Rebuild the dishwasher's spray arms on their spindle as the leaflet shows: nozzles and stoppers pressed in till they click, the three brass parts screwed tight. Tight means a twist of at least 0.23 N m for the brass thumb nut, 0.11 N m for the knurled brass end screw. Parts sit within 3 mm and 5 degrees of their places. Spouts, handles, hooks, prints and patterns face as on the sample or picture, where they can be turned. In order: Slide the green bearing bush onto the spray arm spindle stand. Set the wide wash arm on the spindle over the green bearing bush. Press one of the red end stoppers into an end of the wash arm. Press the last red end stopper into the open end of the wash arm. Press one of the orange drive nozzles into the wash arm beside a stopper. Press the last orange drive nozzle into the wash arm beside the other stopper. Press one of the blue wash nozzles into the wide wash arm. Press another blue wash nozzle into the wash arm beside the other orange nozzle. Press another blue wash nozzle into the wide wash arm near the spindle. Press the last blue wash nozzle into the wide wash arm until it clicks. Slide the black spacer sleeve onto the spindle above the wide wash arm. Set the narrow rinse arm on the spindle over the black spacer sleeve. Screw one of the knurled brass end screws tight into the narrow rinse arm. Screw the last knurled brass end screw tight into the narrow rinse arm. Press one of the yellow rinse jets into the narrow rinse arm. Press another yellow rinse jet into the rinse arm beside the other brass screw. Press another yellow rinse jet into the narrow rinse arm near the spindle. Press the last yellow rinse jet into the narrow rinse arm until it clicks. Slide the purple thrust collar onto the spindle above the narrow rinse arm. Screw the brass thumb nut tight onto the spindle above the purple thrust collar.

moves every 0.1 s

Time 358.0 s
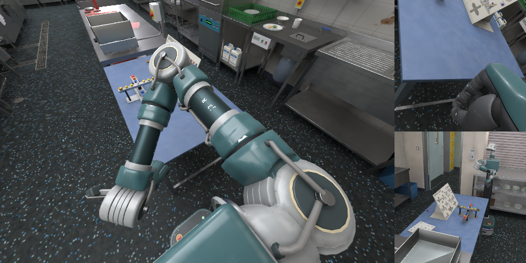C555 R461627283499600502509499600000t514540623i517551625m506544568r490542561l478540554e486547326 E465554

B483469531
B481465536
B479461540
B477457544
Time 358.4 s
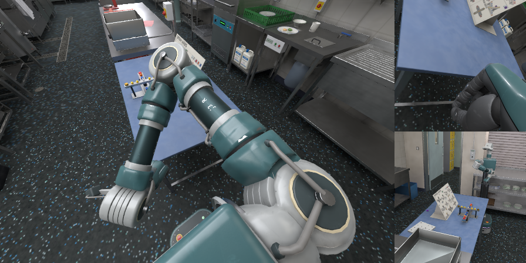C555 R461627283499600501509499600000t514540623i517551625m506544568r490542561l478540554e485547326 E465554

B476453547
B474449551
B473446554
B471444557
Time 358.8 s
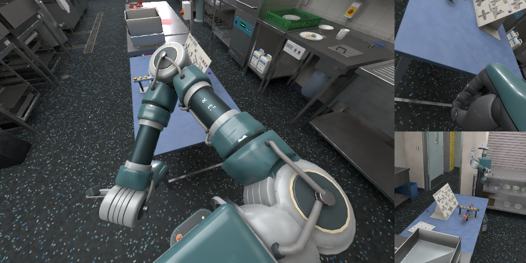C555 R461627283499600502509499600000t514540623i517551625m506544568r490542561l478540554e485547326 E465554

B470442559
B469439561
B469437563
Rt501504499 B468437564
